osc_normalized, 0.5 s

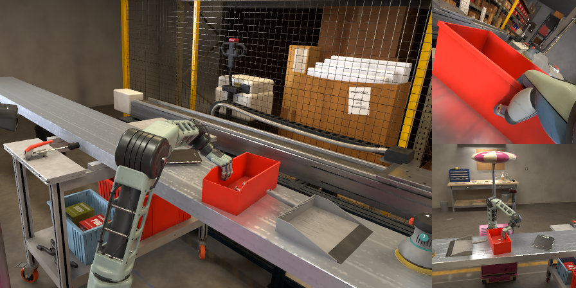R 830 3 1055, 22 -12 -97, 27 -94 18, 0, tips 14 31 103, 18 41 105, 2 39 103, -11 39 103, -23 40 91. Camera -88 -774 1583, 70 64 -32, 69 -72 6

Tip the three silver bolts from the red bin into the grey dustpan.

[-0.004, 0.004, 0.041, -0.041, 0.004, 0.012, 1.00, 0.000, 0.000, 0.000, 0.000, 0.000, 0.000, 0.000, 0.000, 0.000, 0.000, 0.000, 0.000, 0.000, 0.000, 0.000]
